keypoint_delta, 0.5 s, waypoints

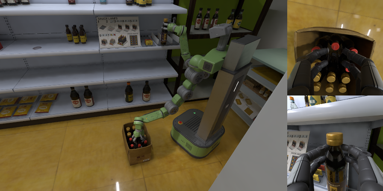R 226 357 1647, -48 0 88, 88 1 48, 24, tips 18 -20 145, 18 21 145, -18 33 146, -18 -31 146. L -12 1192 887, 0 100 0, -94 0 -35, 38, tips 19 27 147, 18 -27 147, -18 -27 147, -18 27 147. Base. Camera 1489, 2 60 80, 100 -3 0

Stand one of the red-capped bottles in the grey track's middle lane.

R482501598506506502480505491t500527487i500458474m500449473r500551473 L499544498496501497502501505i500500500m500500500r500501500 B500500500
